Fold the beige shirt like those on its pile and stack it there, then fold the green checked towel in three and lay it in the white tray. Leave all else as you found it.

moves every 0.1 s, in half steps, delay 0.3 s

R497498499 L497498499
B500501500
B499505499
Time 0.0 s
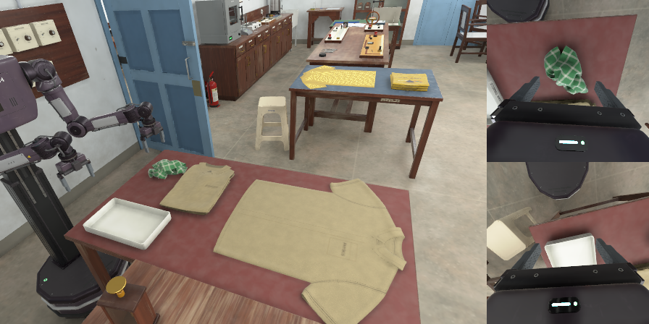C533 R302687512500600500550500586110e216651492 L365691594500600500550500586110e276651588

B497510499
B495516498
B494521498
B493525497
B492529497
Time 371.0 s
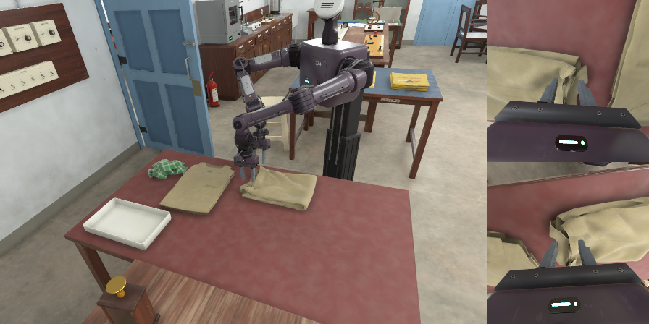C533 R505713571496594467592491463054e490610657 L490713535504599486408509538040e550609527

R491520510500500496500 L485520493487500500500
R492514507500500496500 L490514495492502501500
R498506505501500497500 L496504495494502502500
R501502502
R502498499 L506498498
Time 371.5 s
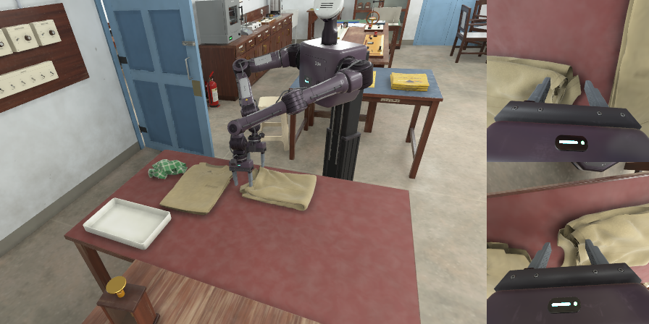C533 R501719574501595467592486462068e491611659 L484719533504597475408514537068e546617542

hold
hold
R504508499 L506506500
R506518500 L508516499
R506522500 L510520498
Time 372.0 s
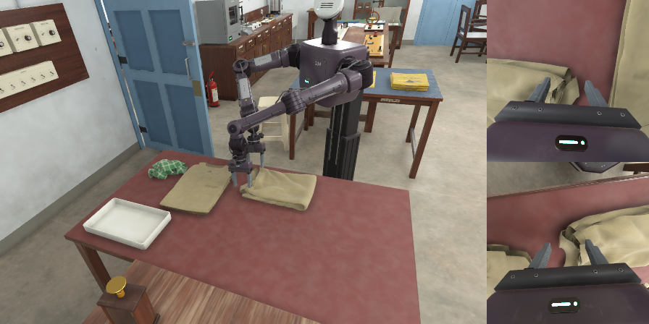C533 R501719574501595468592486462068e491612659 L484720533504596474408514537068e546617543

R506520500 L510518498
L508510499e504530528
R504502500 Le506528528
hold
hold
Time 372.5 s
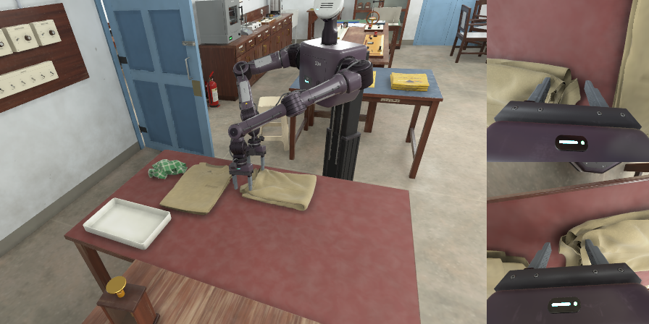C533 R502724574501595468592486462068e491615657 L484725533504596474408514537068e547623548

hold
Le502512506
L508496499e503514501
Le505512490
L508496499500500500500e506510487
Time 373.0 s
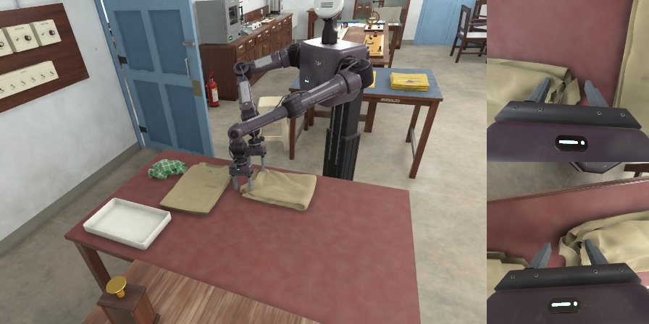C533 R502724574501595468592486462068e491615657 L484724533503596474408513538068e548625549

Le506510487
Le508512486
Le510514486
Le510516488
Le512518487
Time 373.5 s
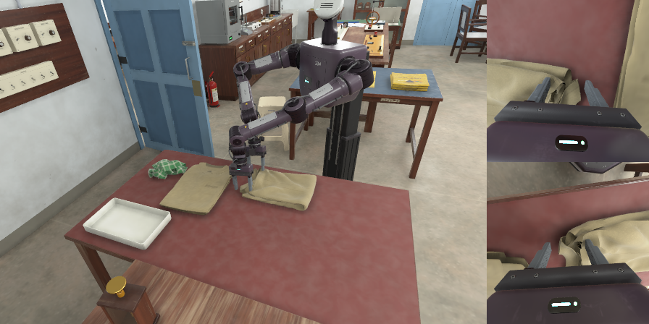C533 R502724574501595468592486462068e491615657 L484725533504596474408514537068e550628544

Le513520489
Le514520491
Le515524494
R504504499500500500497 L506504500500500500497
R504514499 L506512500
